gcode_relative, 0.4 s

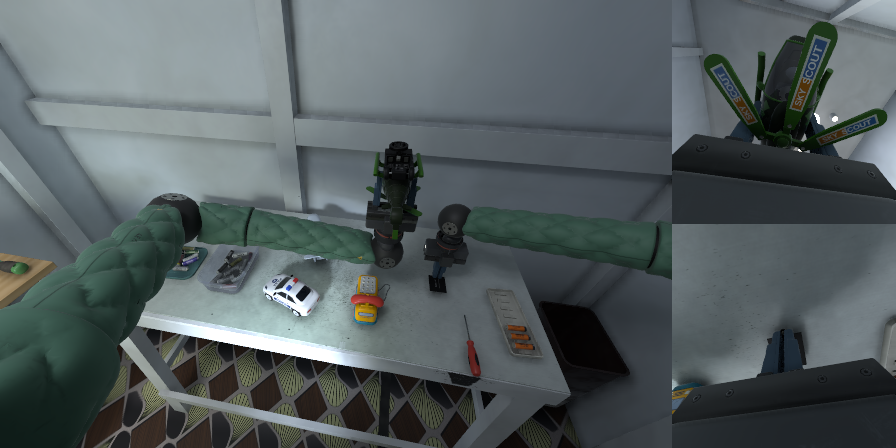R 742 -205 30, 0 -1 -100, -1 -100 1, 4. L 651 -30 397, 0 0 100, -1 100 0, 57. Base. Head 9 39. Camera 150 12 682, 76 13 -64, 16 -99 0

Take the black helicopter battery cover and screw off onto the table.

T1 G91 G1 X-0.3 Y0.0 Z-2.3 A0.0 B0.0 C0.0 S0.3
T2 G91 G1 X-0.4 Y-0.1 Z0.2 A0.0 B0.0 C0.0 S47.2
